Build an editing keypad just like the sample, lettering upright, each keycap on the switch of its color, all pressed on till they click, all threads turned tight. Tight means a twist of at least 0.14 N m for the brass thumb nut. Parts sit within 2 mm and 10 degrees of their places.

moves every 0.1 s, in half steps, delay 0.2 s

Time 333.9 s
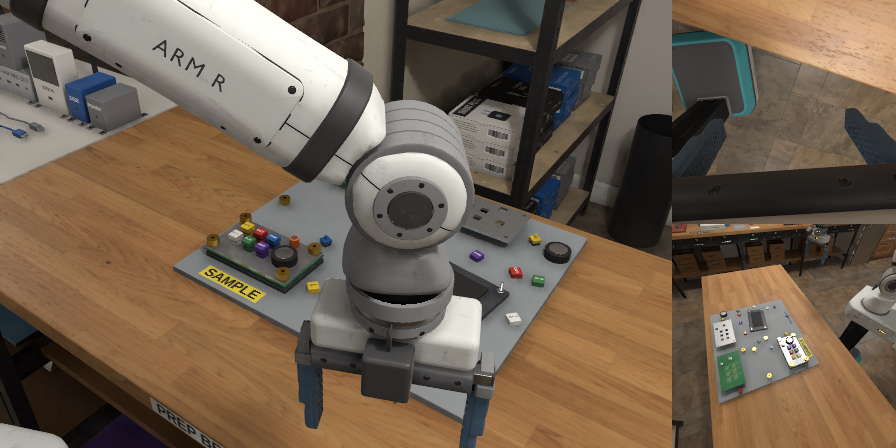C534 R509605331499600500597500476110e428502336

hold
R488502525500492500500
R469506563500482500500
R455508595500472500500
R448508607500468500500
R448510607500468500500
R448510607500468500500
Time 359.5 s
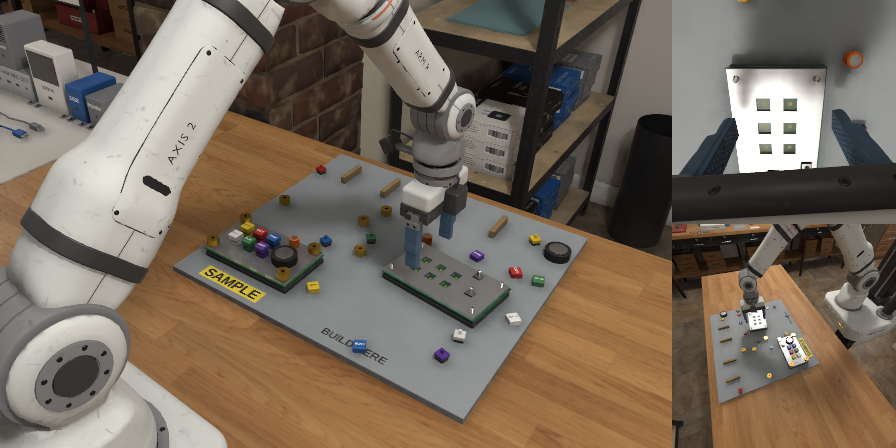C534 R533648454500600499559500581077e484528405

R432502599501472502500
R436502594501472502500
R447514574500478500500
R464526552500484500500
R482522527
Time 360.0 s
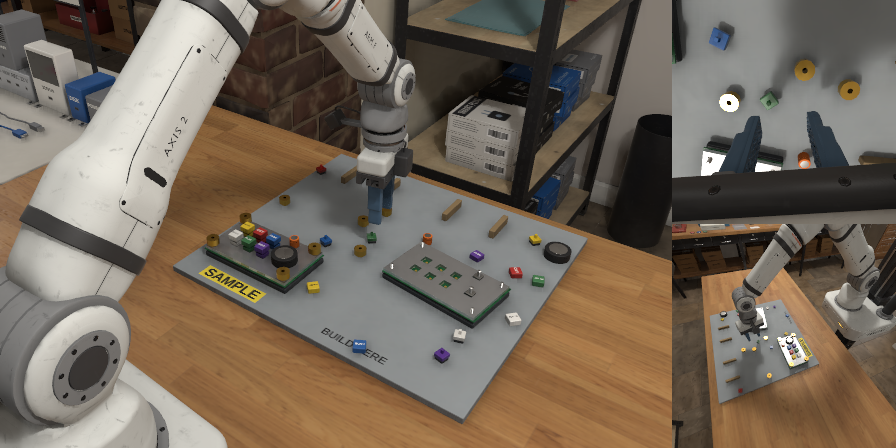C534 R518649477500600499539501592037e477533416

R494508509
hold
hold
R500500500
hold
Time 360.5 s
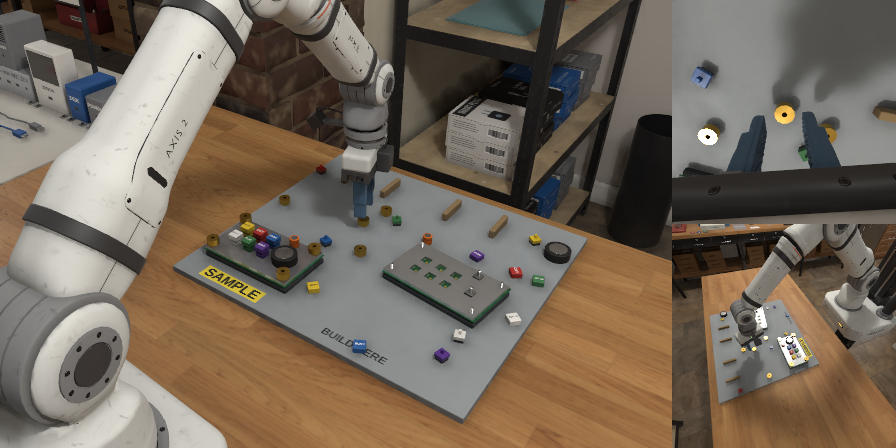C534 R513652484500600499532501595033e475537421

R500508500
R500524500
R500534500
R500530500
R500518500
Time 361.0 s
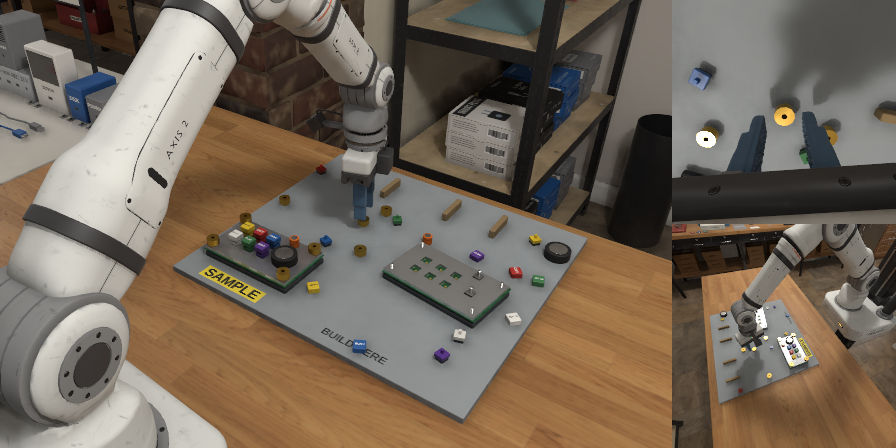C534 R513654484500600499532501595033e475538421

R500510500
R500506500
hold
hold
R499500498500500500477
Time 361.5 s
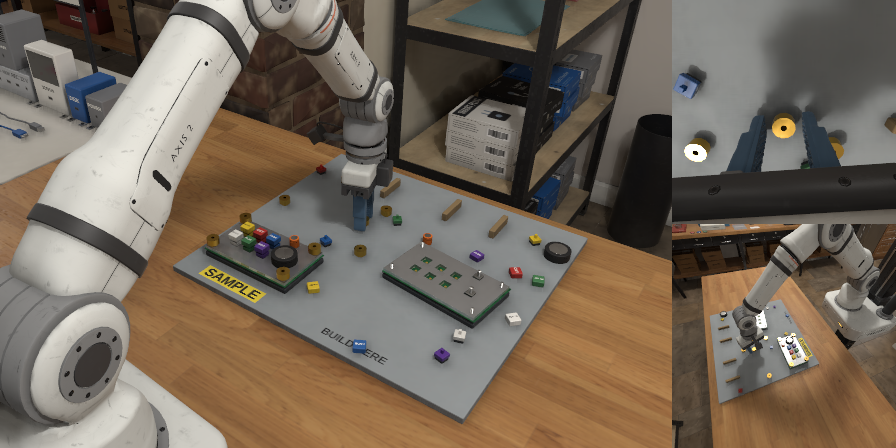C534 R513659484500600499532501595033e476541423

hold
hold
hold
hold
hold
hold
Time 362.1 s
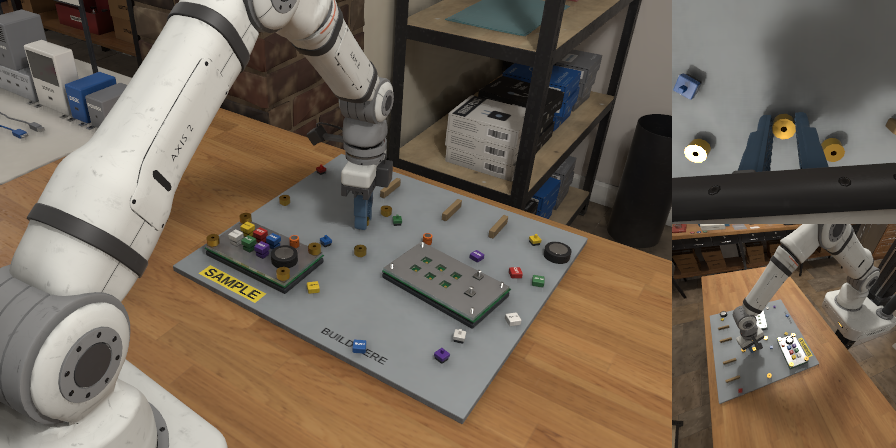C534 R513659484500600499532501595019e476541423

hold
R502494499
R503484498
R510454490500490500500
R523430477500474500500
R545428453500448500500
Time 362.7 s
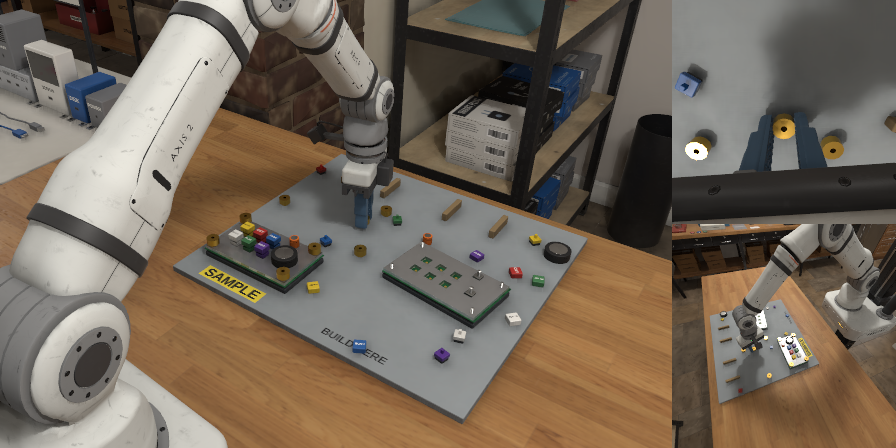C534 R513658484500600499532501595019e476540423

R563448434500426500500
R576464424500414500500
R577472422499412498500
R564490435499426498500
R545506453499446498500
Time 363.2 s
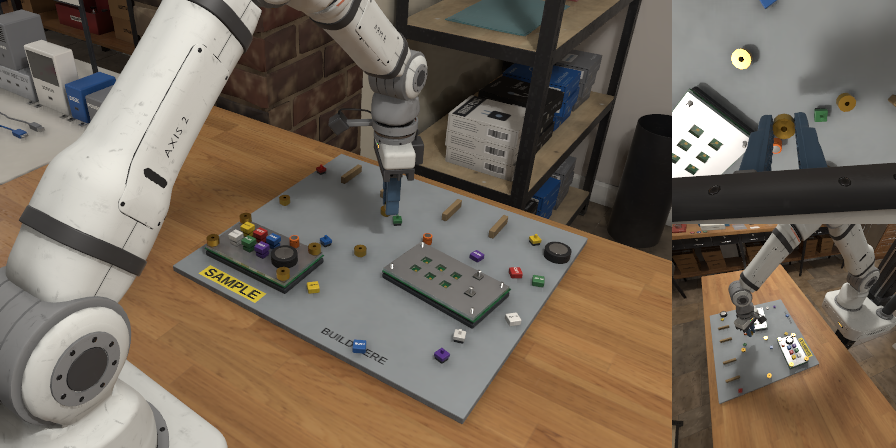C534 R525644471500600500484500599019e480530411

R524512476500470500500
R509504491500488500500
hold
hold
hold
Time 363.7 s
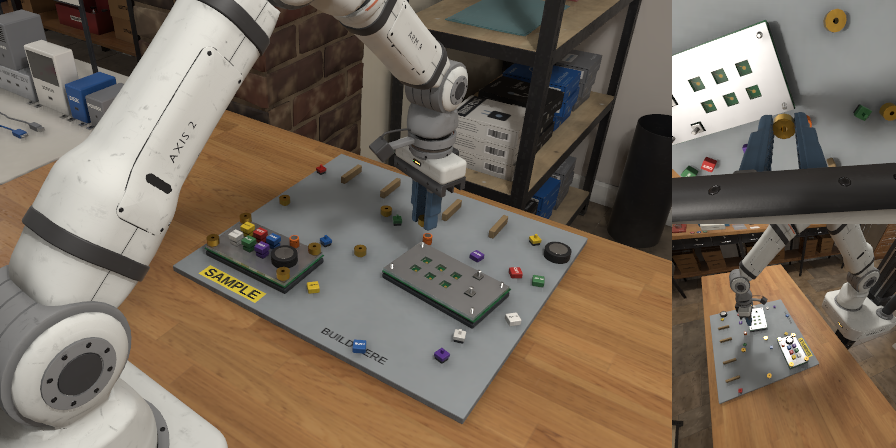C534 R535644461500600500446500584019e484529406

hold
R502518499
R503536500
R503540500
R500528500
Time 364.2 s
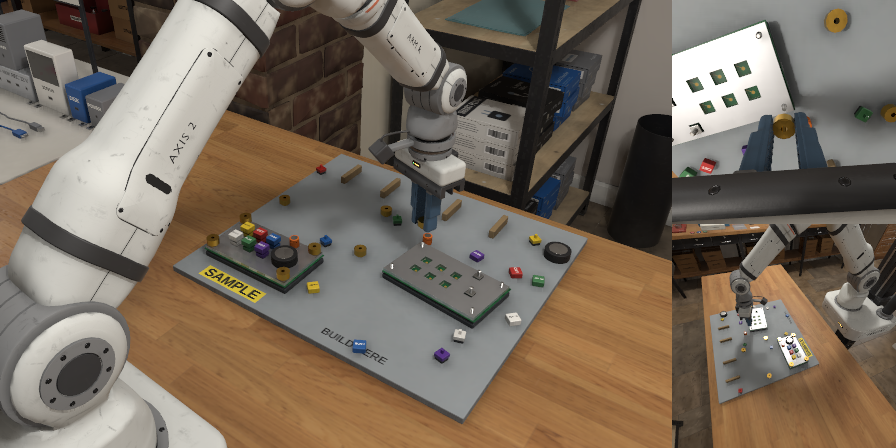C534 R535647461500600500446501584019e486531407

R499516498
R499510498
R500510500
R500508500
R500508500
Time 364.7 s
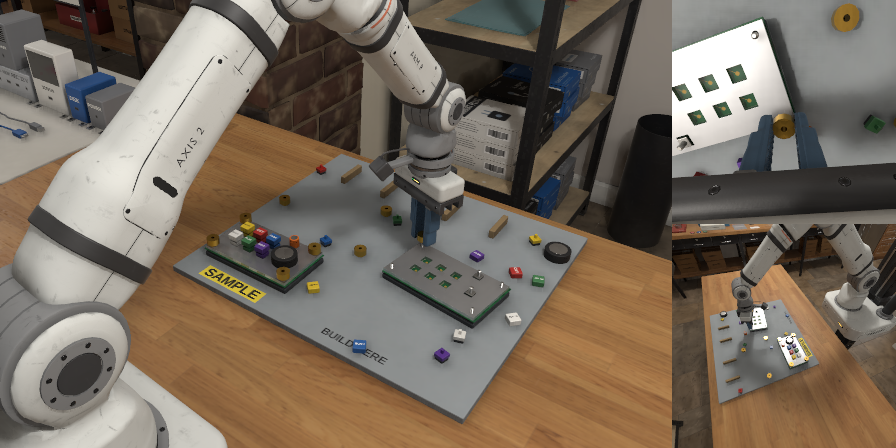C534 R536652461500600500446500584019e487533409

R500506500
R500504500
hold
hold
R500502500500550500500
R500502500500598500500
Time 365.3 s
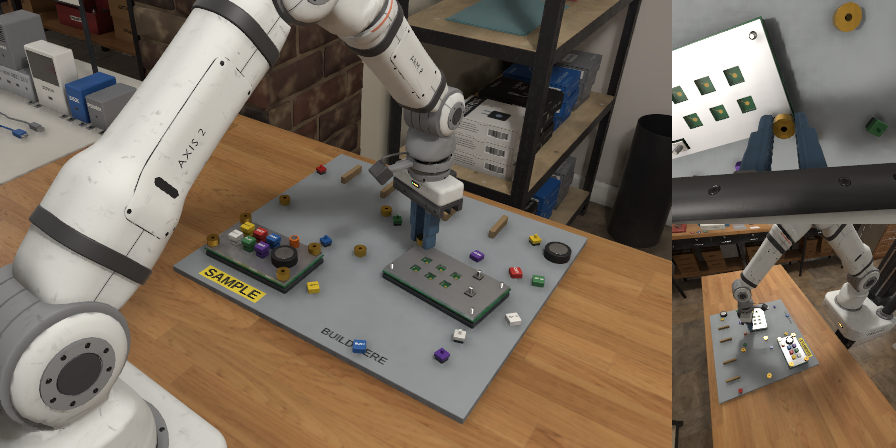C534 R535653461500600500446500584019e487534409

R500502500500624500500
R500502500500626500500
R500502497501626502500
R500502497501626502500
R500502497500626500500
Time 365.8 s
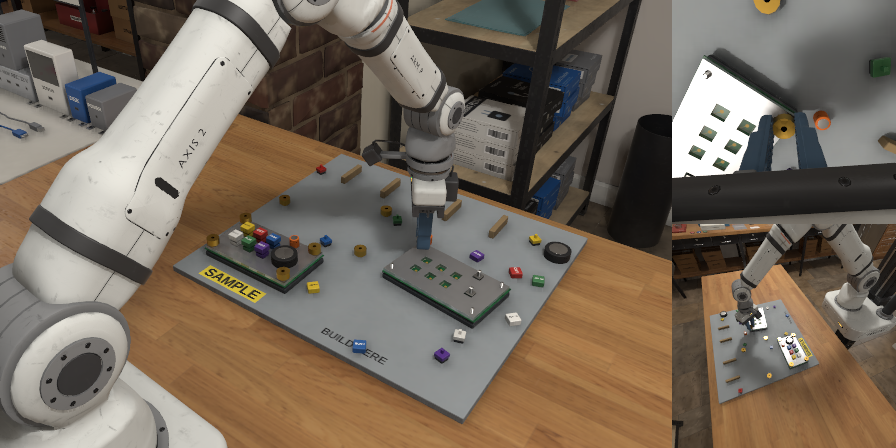C534 R535653461500600499519501598019e487534409

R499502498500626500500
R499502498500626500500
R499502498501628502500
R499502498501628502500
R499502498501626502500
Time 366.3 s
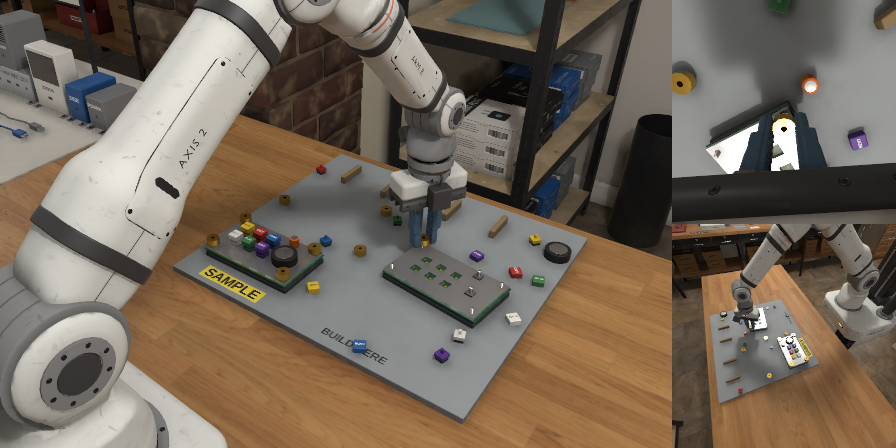C534 R536653461500600500599500517019e488534409

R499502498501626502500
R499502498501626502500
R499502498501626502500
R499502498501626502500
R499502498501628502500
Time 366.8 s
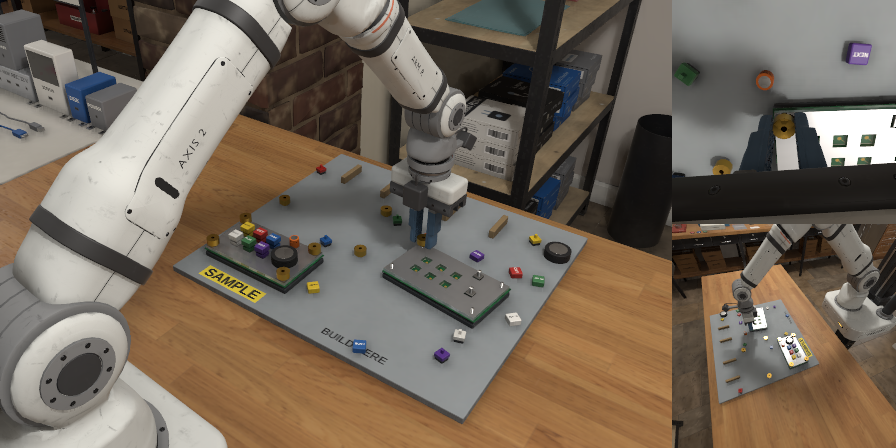C534 R536654461500600501567500426019e487534409

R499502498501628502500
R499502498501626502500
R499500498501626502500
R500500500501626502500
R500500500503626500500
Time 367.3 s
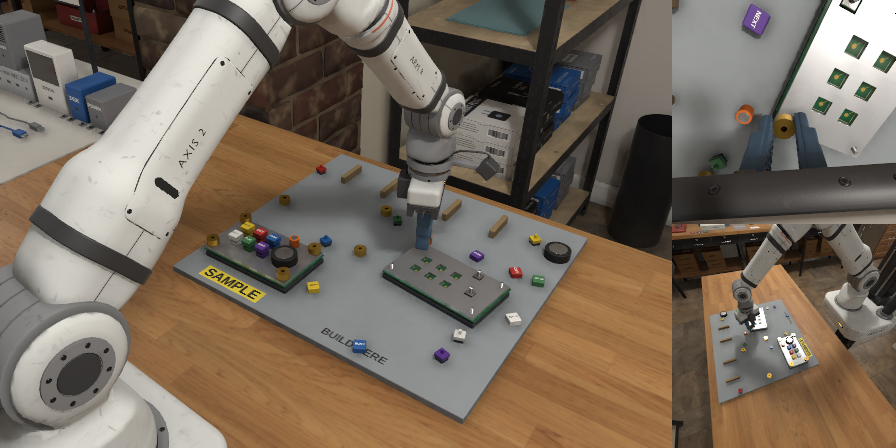C534 R536654461501600500464500407019e487534409

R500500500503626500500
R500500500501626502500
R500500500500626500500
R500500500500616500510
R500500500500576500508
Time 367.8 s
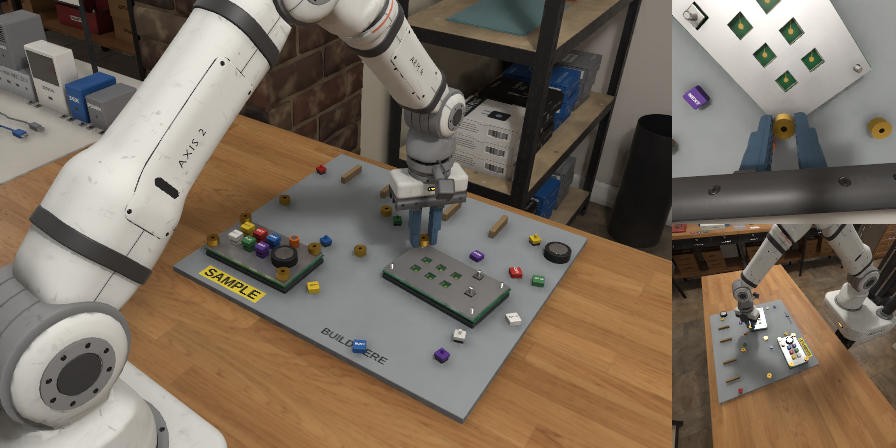C534 R536654461500600500400500491019e487534409

hold
R500500500500506500500
R500500500500492500500
R500500500500452500500
R500500500500410500500
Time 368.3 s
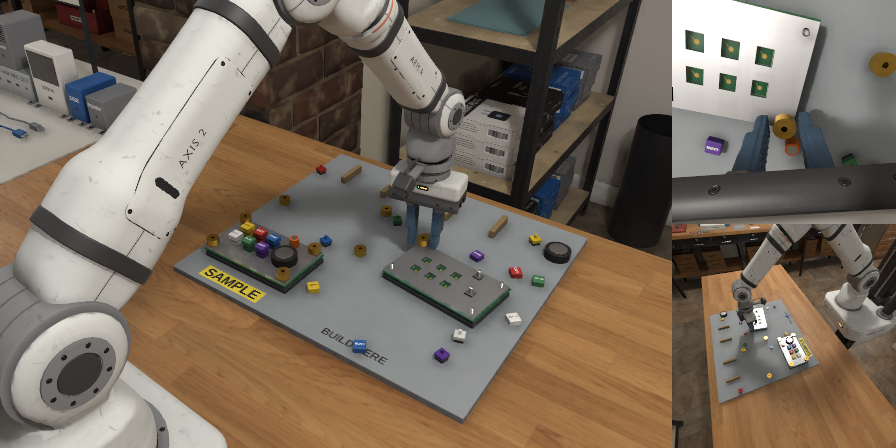C534 R536654461500600500411500546027e487534409

R500500500500386500500
R500498500502380499500
R499498498502380499500
R499498498499382498500
R500500500499382498500
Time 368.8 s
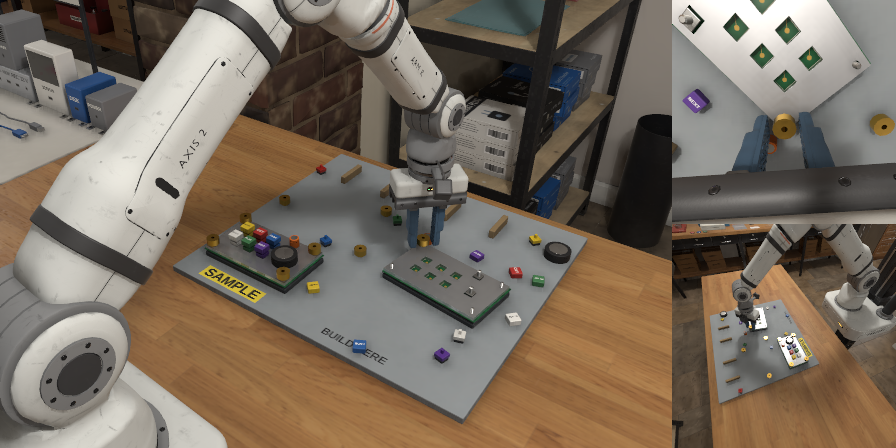C534 R536654461500600501407501464027e487534409

R498502501500380500500
R500500500500380500500
R499500498500380500500
R500500500499380498500
R499500498499380498500
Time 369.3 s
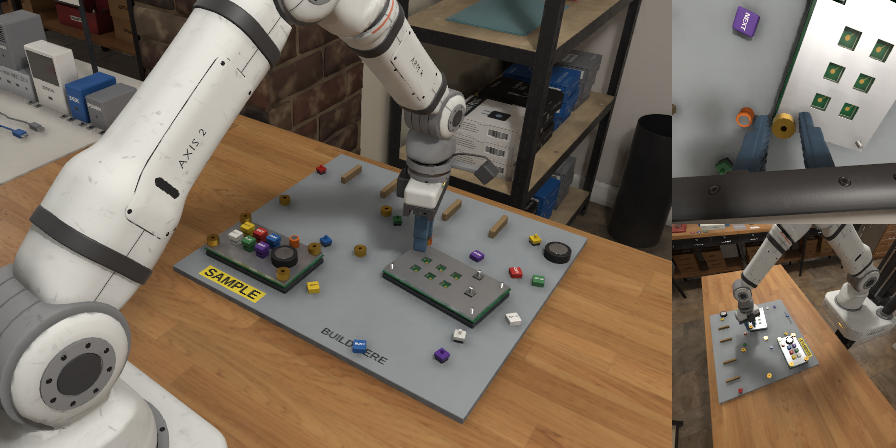C534 R536654461500600501485501401027e488534409

R500498500499380498500
R500498500498382501500
R500500500498382501500
R500500500500380500500
R500500500502380499500
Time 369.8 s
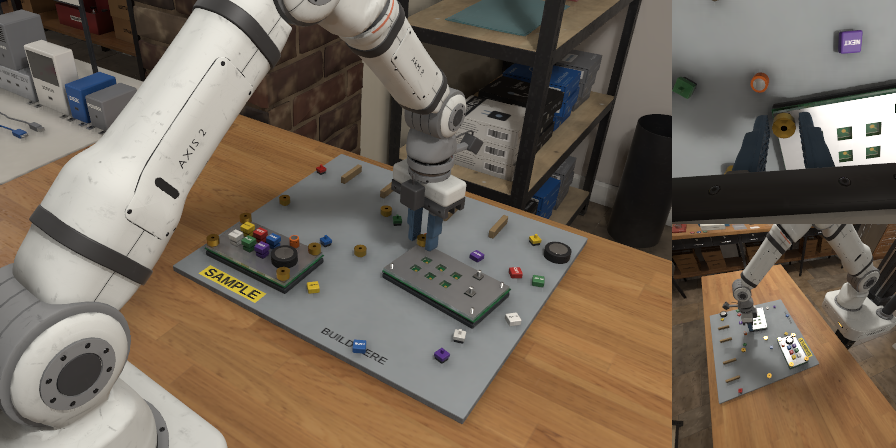C534 R535654461499600500572501431027e488534409

R500498500500380497500
R502500499499382498500
R500500500499382498500
R499500498500380500500
R500498500500380500500
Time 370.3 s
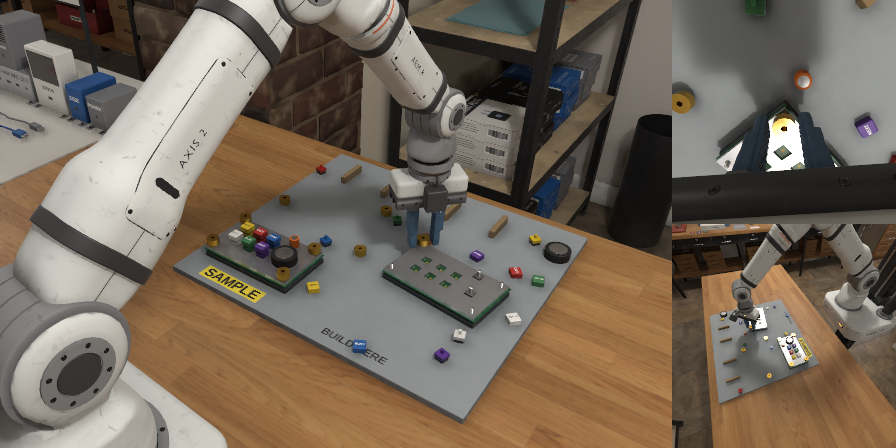C534 R536654461499600499592501538027e488535409

R500498500500380500500
R500500500499380498500
R500500500499380498500
R500498500500390500483
R500500500500428500500
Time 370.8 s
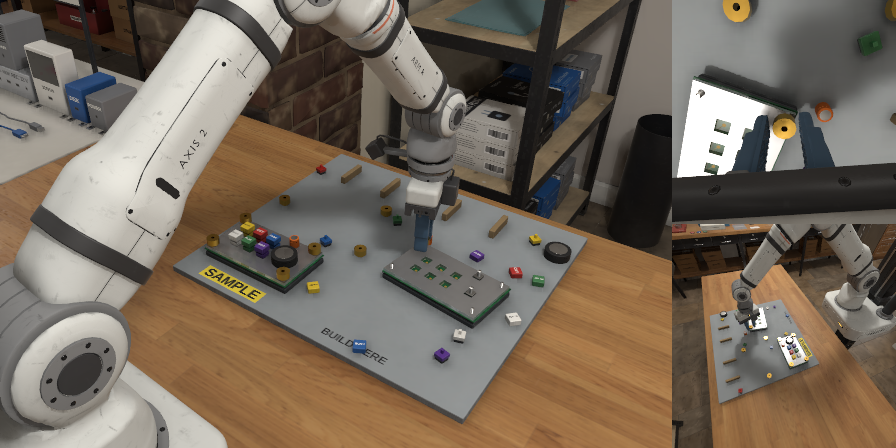C534 R536654461500600499522501598027e488534409

hold
hold
R499500498500500500500
hold
hold
R499500498500546500500
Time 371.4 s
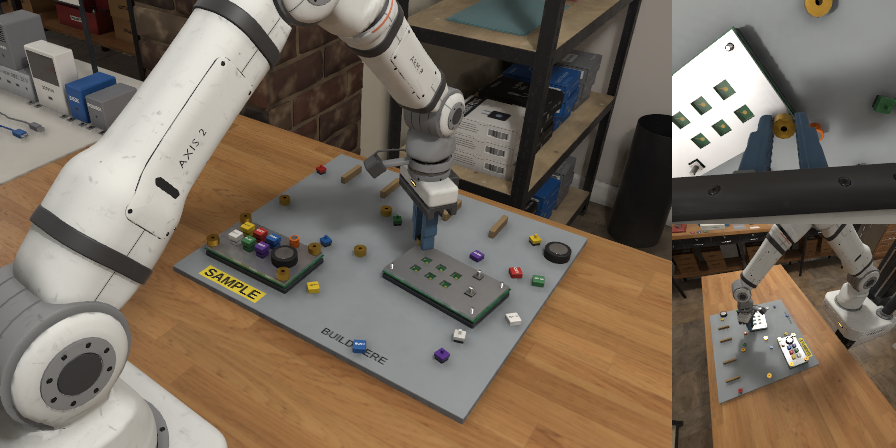C534 R536654461501600499469501595019e487534409

R499500498501594502500
R499500498501618502500
R499500498500620500500
R499500498500622500500
R499500498501622502500
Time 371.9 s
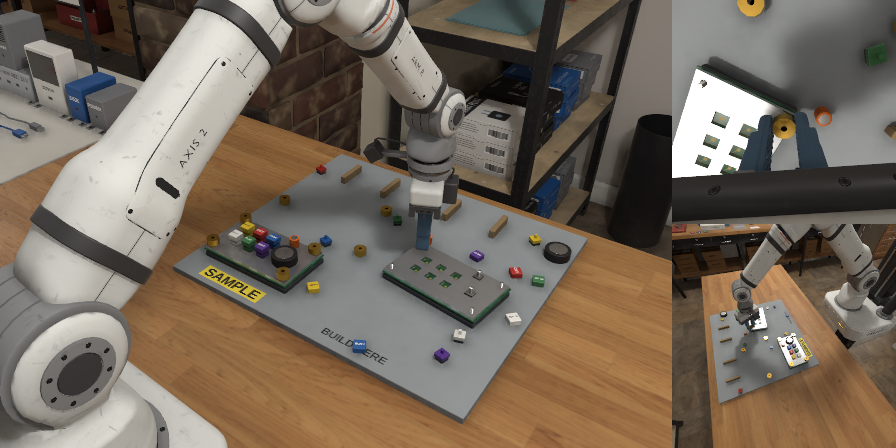C534 R536654461500600499540500591019e487534409

R499500498501620502500
R499500498500620500500
R499500498498620501500
R499500498501620502500
R499500498501620502500
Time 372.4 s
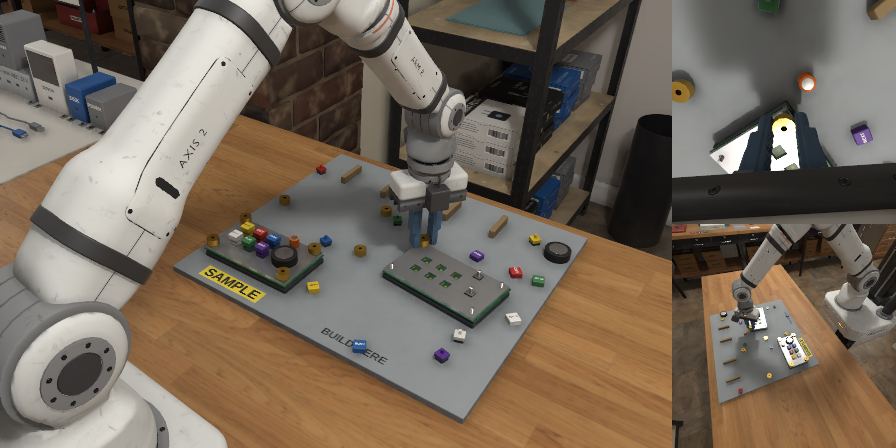C534 R536654461500600500598500519019e488534409

R500500500501620502500
R500500500500618503500
R500500500501618502500
R500500500500620500500
R500500500500620500500
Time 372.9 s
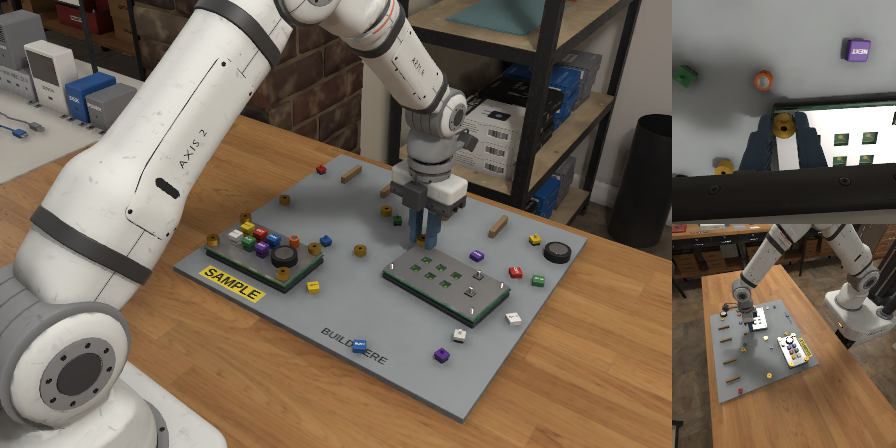C534 R536654461499600500566501424019e488534409

R500500500501620502500
R500500500503620500500
R500500500502620499500
R500498500500620500500
R500498500500618500500
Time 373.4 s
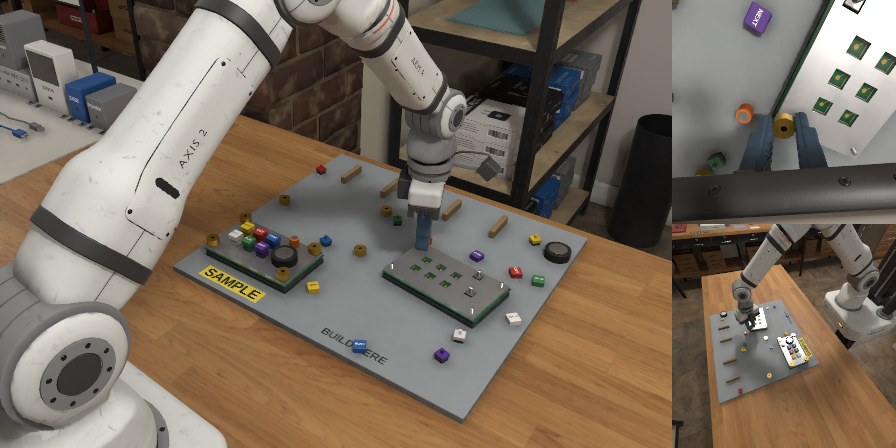C534 R536654461500600501466501406019e488534409

R500498500500618500500
R500498500502620499500
R500498500502620499500
R499498498500620500500
R499498498500612500510
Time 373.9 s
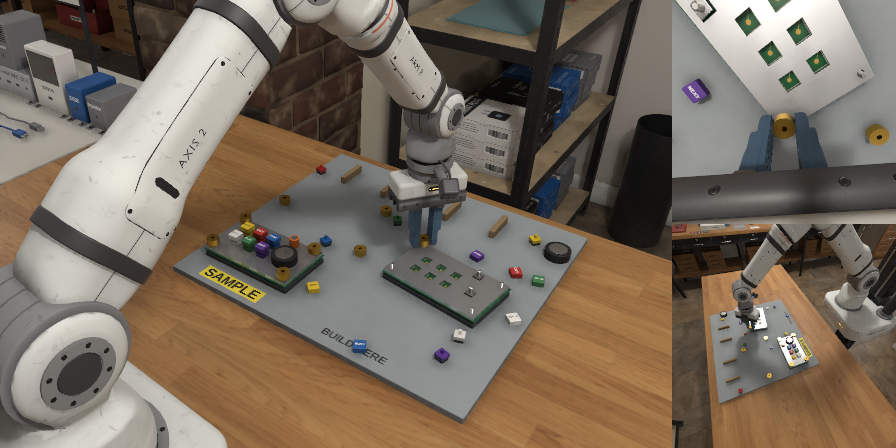C534 R536654461501600500400501494019e487534409

R500498500500572500508
R500498500500530500500
hold
R500500500500492500500
R500500500502452499500
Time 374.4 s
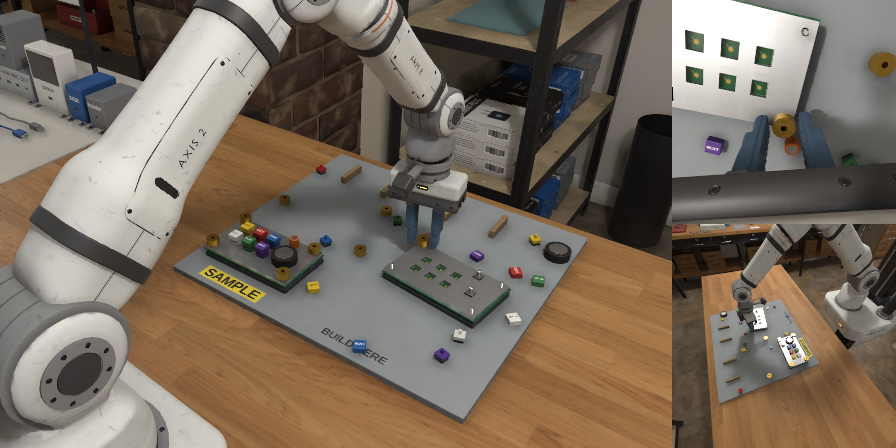C534 R536654461500600499411501546027e487534409

R500500500500410500500
R499500498500386500500
R499500498500380500500
R500500500500380500500
R500500500500380500500
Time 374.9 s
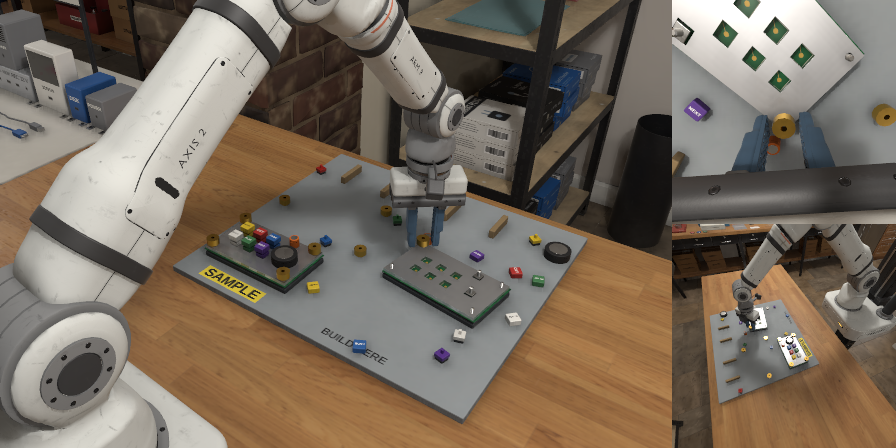C534 R535654461501600500401501485027e487534409

R500500500500380500500
R500498500500380500500
R500498500499382498500
R500500500499382498500
R499500498500380500500
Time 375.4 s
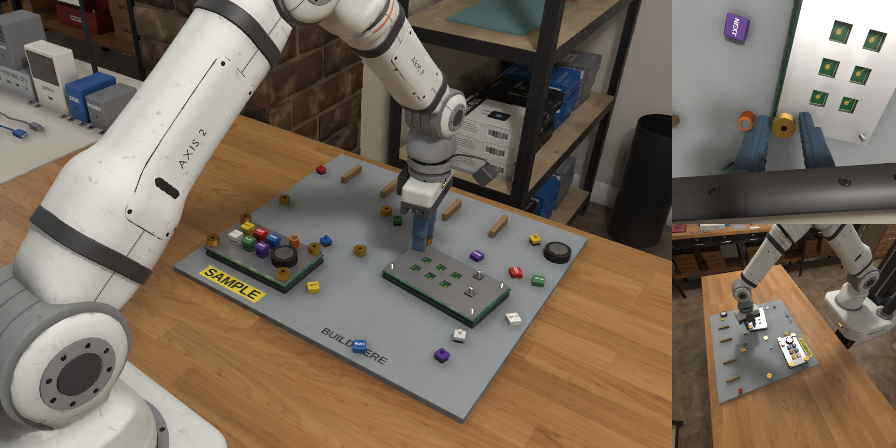C534 R536654461500600501465501406027e488534409

R499500498500380500500
R500500500500380500500
R500500500499380498500
R500500500499382498500
R499498498500382500500
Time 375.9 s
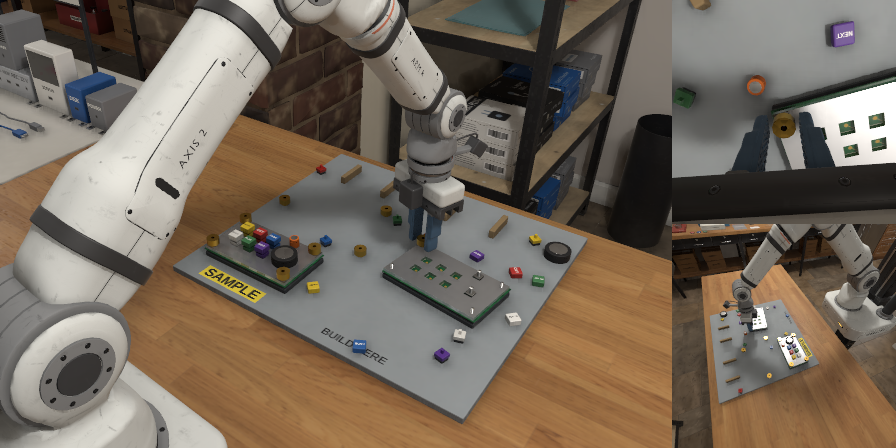C534 R535654461499600501564501423027e488534409

R500498500500380500500
R502500499500380500500
R500500500499380498500
R500500500499380498500
R500498500500380500500
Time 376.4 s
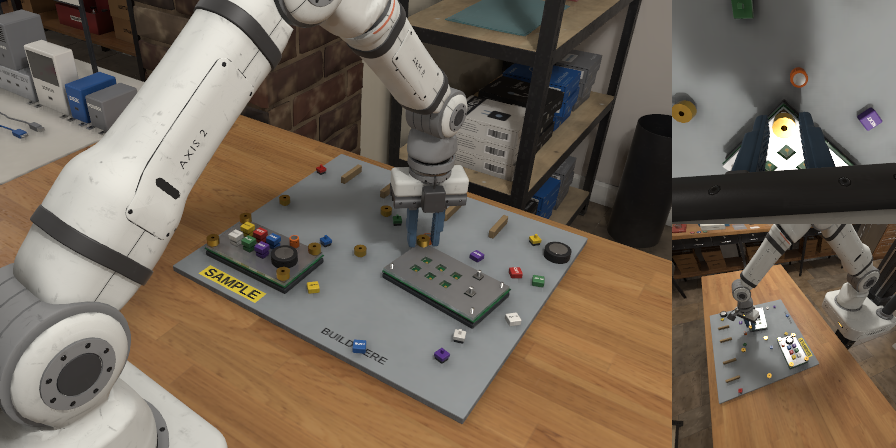C534 R536654461499600500596501529027e488535409

R500500500500382500500
R500500500500382500500
R500500500499380498500
R500498500500380500500
R500498500500388500482
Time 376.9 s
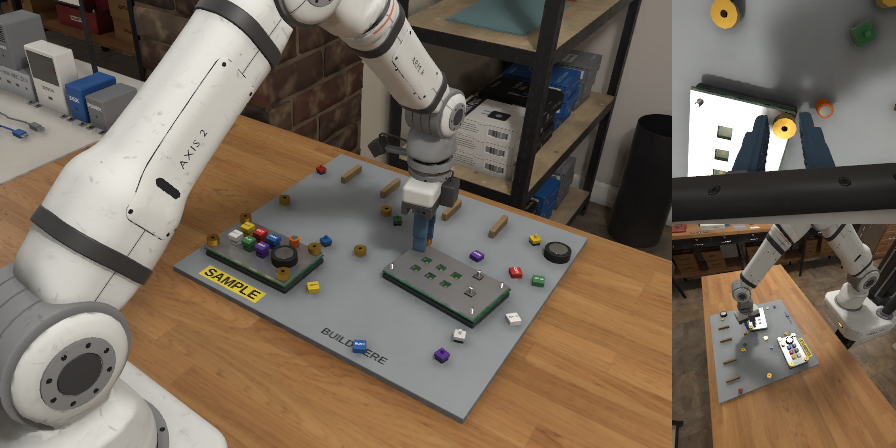C534 R536654461500600499533501595027e488535409

R500498500500428500500
hold
R500500500500496500500
hold
hold
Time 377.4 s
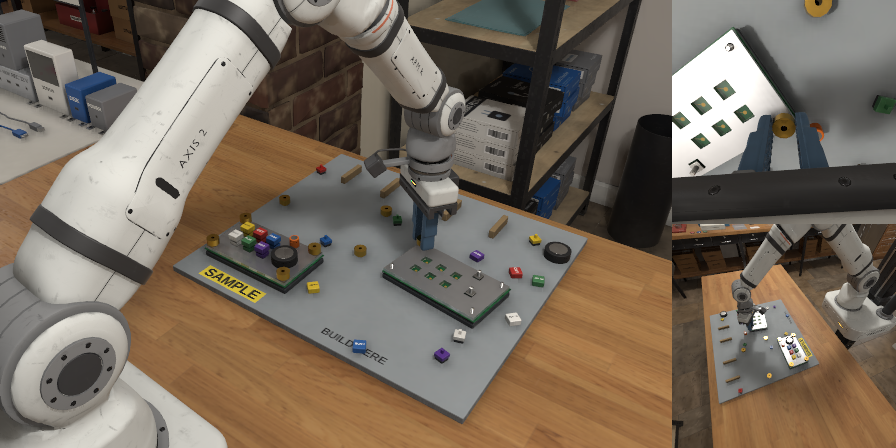C534 R536654461500600499470501595020e487534410

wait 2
R499500498500546500500
R499500498500594500500
R499500498500618500500
R499500498500618500500
R499500498500620500500
R499500498500620500500
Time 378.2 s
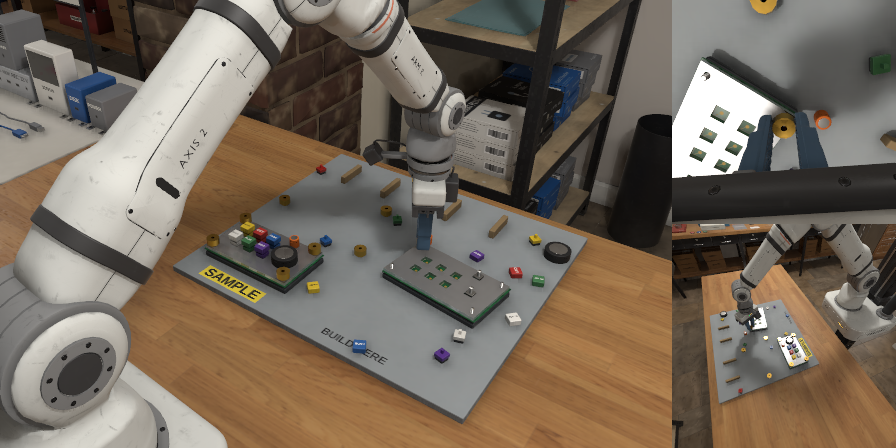C534 R536654461500600499521501598020e488534410

R499500498500620500500
R499500498502618499500
R499500498502620499500
R499500498501620502500
R499500498501620502500
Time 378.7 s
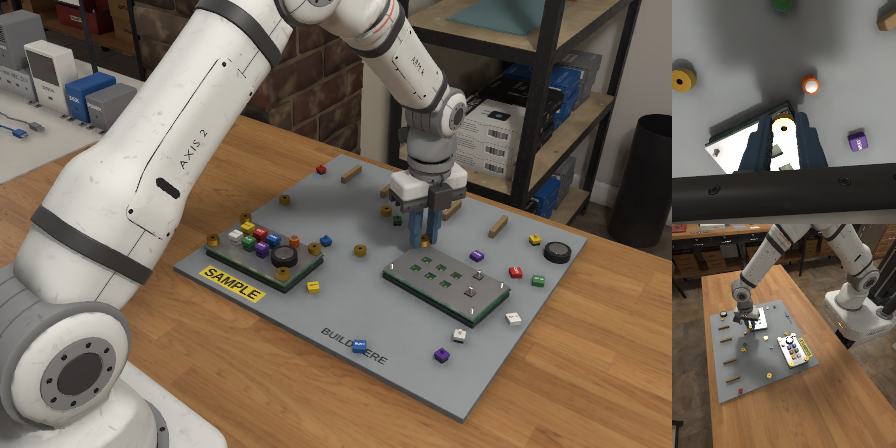C534 R536654461500600499595500530020e488534409

R500500500501620502500
R500500500501620502500
R500500500501618502500
R500500500501618502500
R500500500501620502500
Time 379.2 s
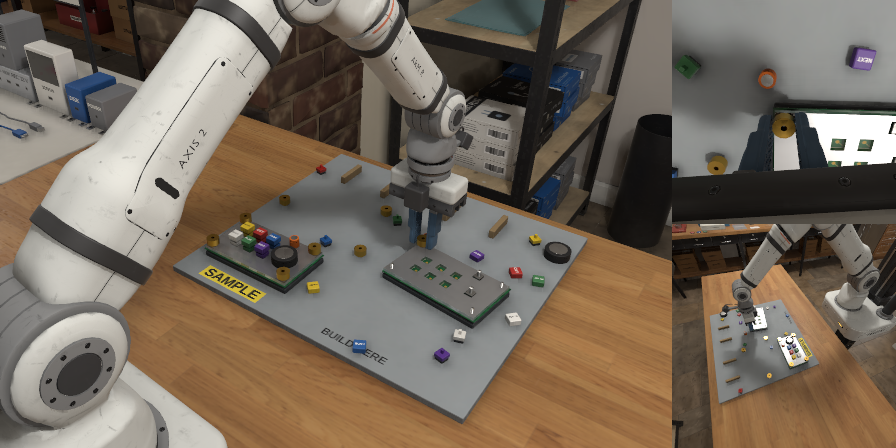C534 R536654461500600500573500431020e488534409

R500500500501620502500
R500500500501620502500
R500500500500620500500
R500500500500620500500
R500498500500618500500
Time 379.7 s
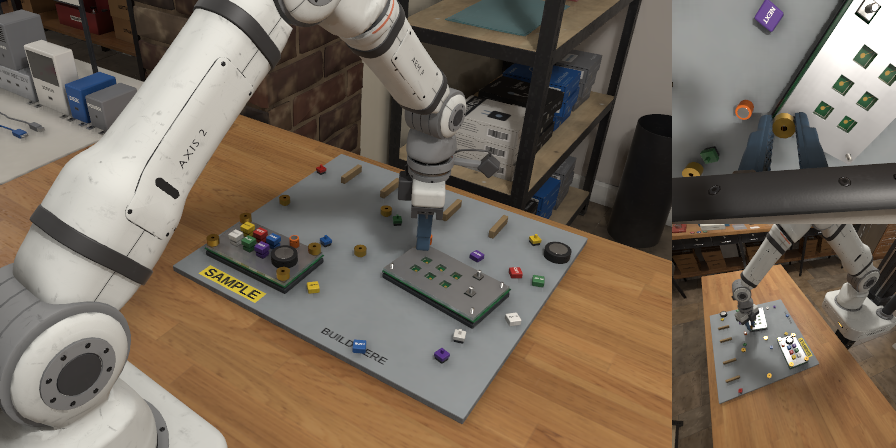C534 R536654461500600500466500406020e488534409

R500498500502618499500
R500498500502620499500
R500498500502620499500
R500498500500620500500
R499498498500612500510
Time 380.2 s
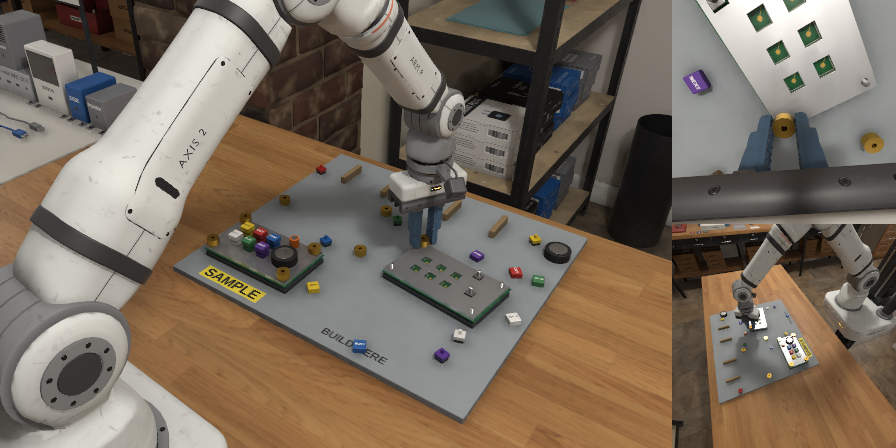C534 R536654461501600500401501484020e487534409

R499498498500572500507
R500498500502530499500
R500500500
R500500500500492500500
R500500500500452500500
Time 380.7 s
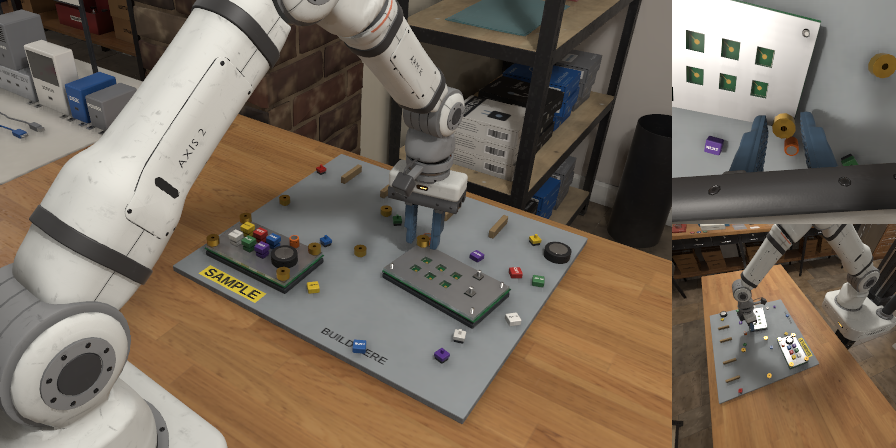C534 R536654461501600500411501546027e487534409

R500500500500410500500
R499500498500386500500
R499500498500380500500
R500500500499380498500
R500500500499380498500
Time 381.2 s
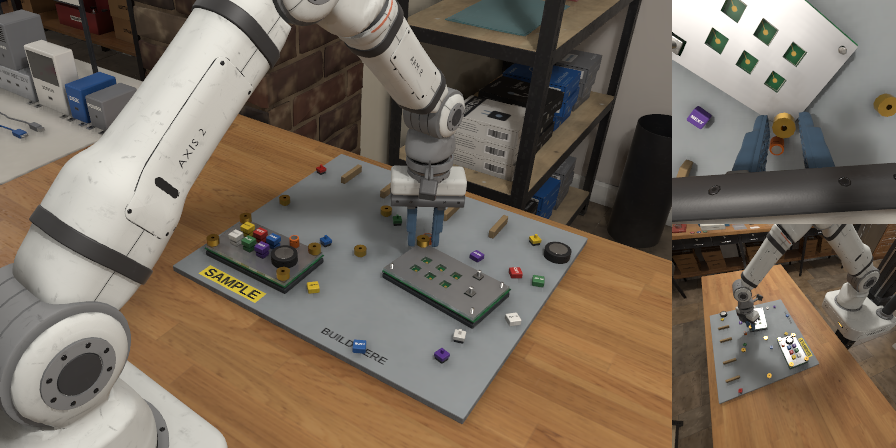C534 R536654461501600500400501496027e487534409

R500500500500380500500
R500500500500380500500
R500498500500382500500
R500498500499382498500
R500500500499380498500
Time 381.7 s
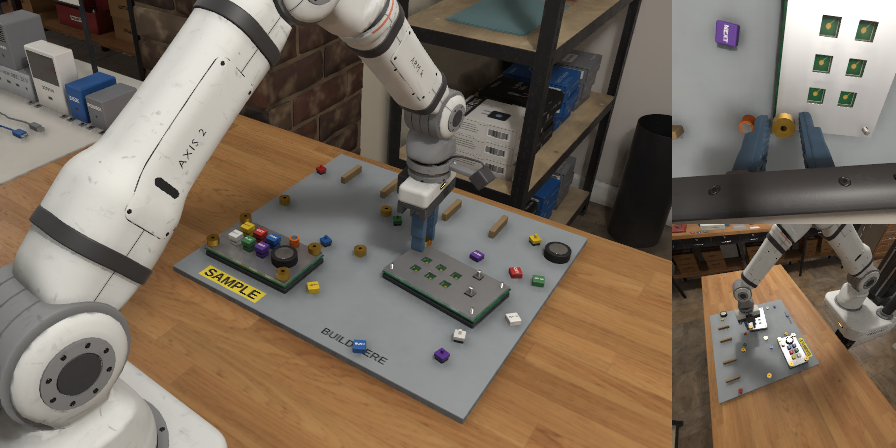C534 R536654461500600501455501411027e487534409

R499500498499380498500
R499500498498380501500
R500498500498380501500
R500500500500380500500
R500500500502382499500
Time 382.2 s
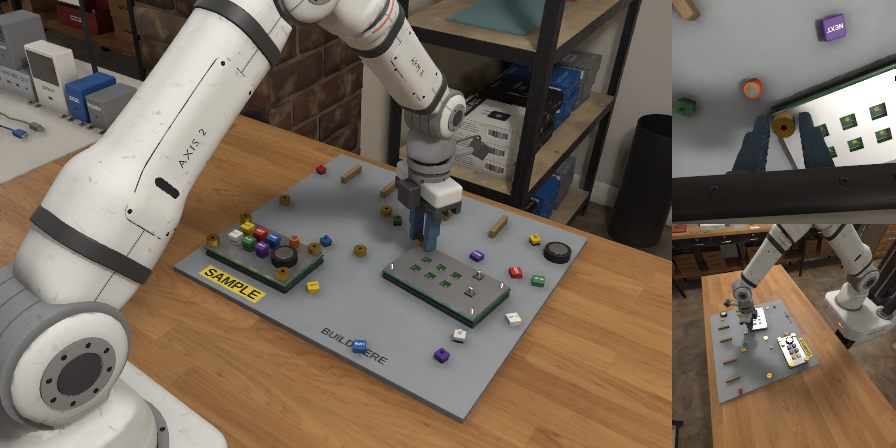C534 R535654461500600501556501417027e488534409

R500498500499382498500
R502498499499380498500
R500500500500380500500
R499500498500380500500
R500500500499382498500
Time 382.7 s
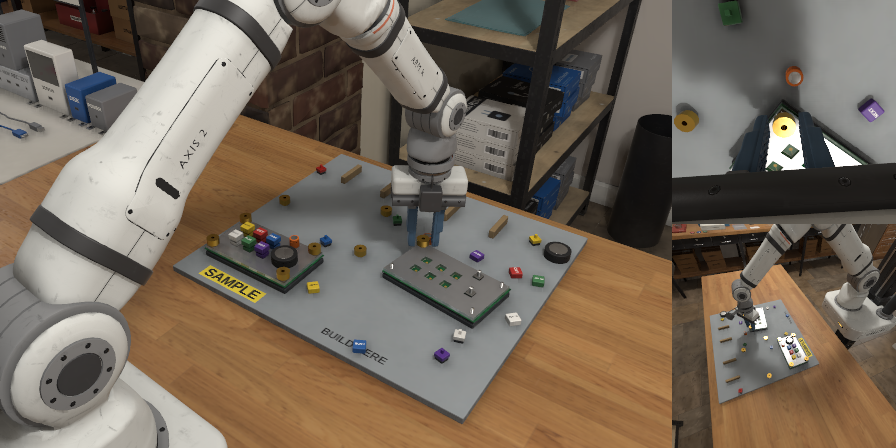C534 R536654461499600500600501508027e488534409

R500500500499382498500
R500500500500380500500
R500498500500380500500
R500498500500380500500
R500500500500388500483
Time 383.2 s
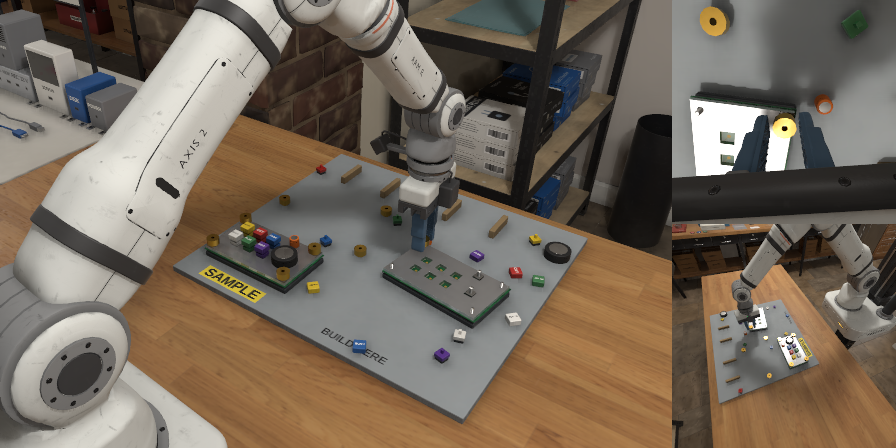C534 R536654461500600499532501595027e488534409

R500500500500428500500
R500500500500472500500
hold
R499500498500500500500
hold
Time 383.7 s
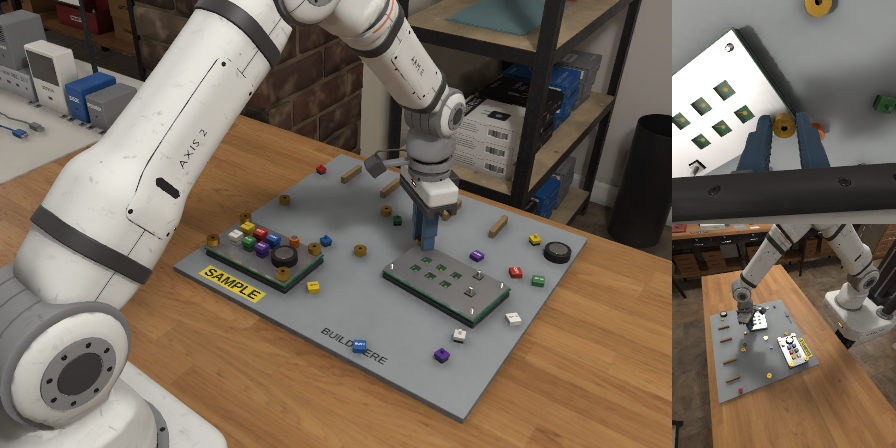C534 R536654461500600499470501595021e487534410

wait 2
R499500498500546500500
R499500498500594500500
R499500498500618500500
R499498498500620500500
R499498498500622500500
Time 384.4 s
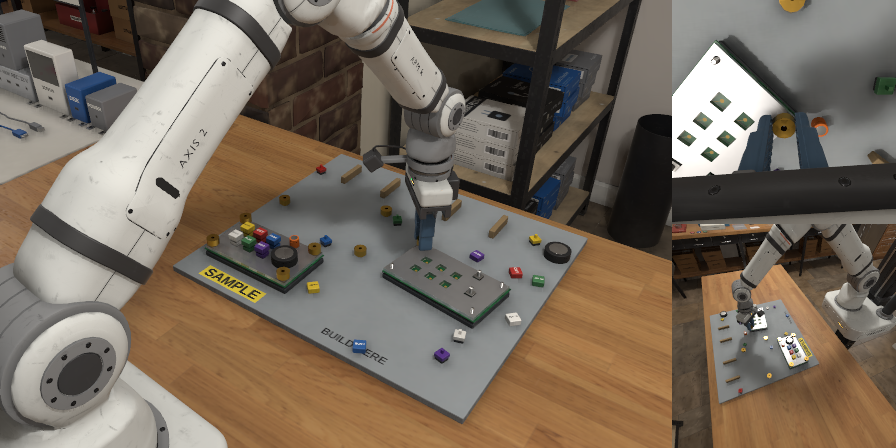C534 R536654461500600499510501599020e487534410

R499498498501622502500
R499498498501620502500
R499498498500620500500
R499498498500622500500
R499498498500622500500
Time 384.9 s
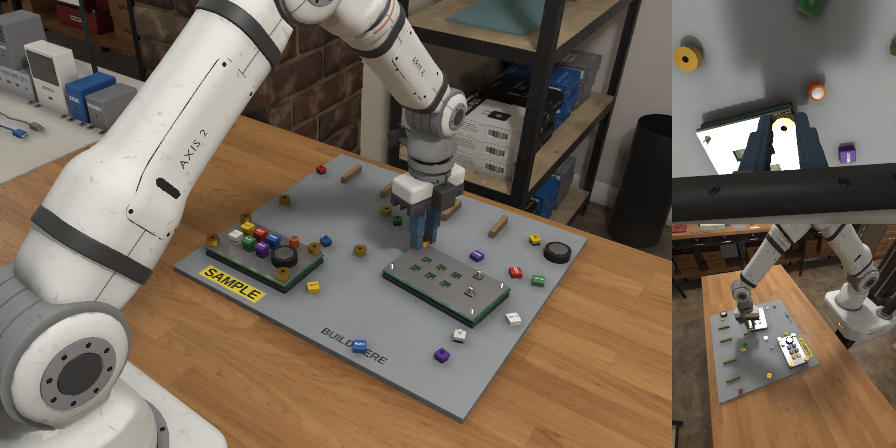C534 R536654461499600500587501550020e488535409

R499498498500622500500
R500498500501620502500
R500498500501620502500
R500498500501620502500
R500498500500620500500
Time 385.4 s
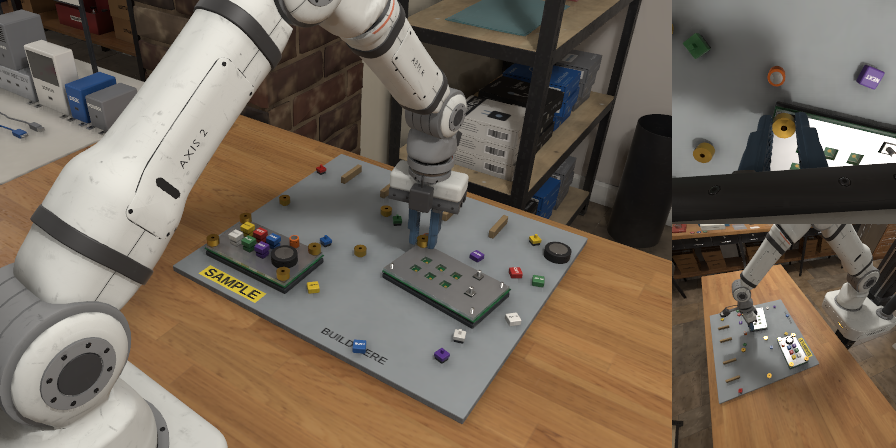C534 R536654461499600500580501440020e488534409

R500498500500620500500
R500498500501620502500
R500498500503620500500
R500498500502620499500
R500498500500618500500
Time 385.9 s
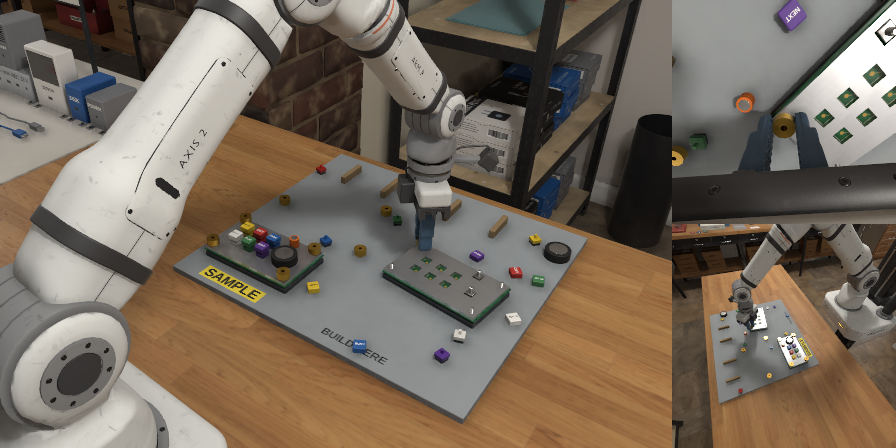C534 R536654461500600500497500400020e488534409

R500498500500618500500
R500498500501620502500
R500498500502620499500
R500498500502620499500
R500498500500620500500
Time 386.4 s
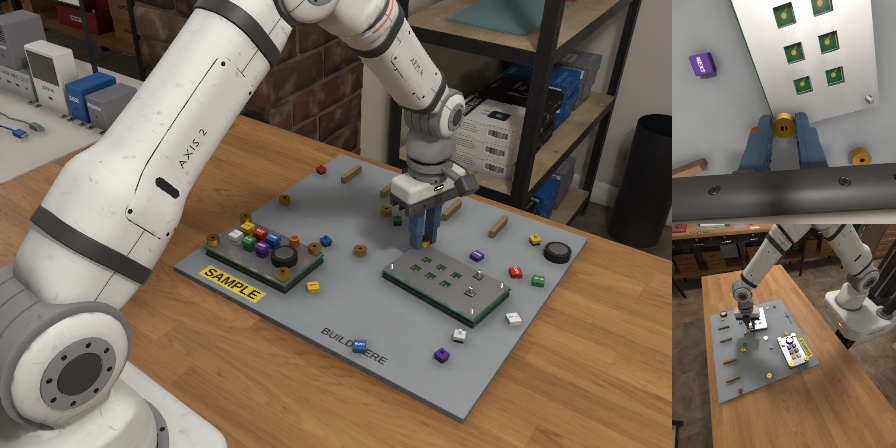C534 R536654461500600500407500463020e487534409

R500498500500612500510
R500498500500572500507
hold
R499500498500504500500
hold
